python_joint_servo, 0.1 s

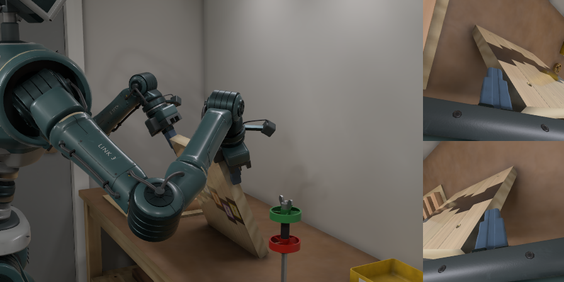R joints 33 50 -22 118 -110 88 52, 461 -218 214, 35 40 -85, -9 -89 -45, 0. L joints 40 27 -32 119 -128 99 65, 459 92 214, 34 -38 -86, 11 -89 44, 0. Torso joints 439. Base. Camera -153 -1319 549, 44 88 -20, 89 -45 0
right.servo_j([0.569, 0.866, -0.377, 2.056, -1.913, 1.531, 0.905])
right.gripper.move(0.000)
left.servo_j([0.693, 0.467, -0.567, 2.074, -2.239, 1.729, 1.140])
left.gripper.move(0.000)
torso.move(0.439)
base.move(0.000, 0.000, 0.000)

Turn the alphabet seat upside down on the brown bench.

right.servo_j([0.430, 0.885, -0.341, 2.153, -1.920, 1.462, 0.925])
right.gripper.move(0.001)
left.servo_j([0.594, 0.473, -0.591, 2.163, -2.270, 1.666, 1.173])
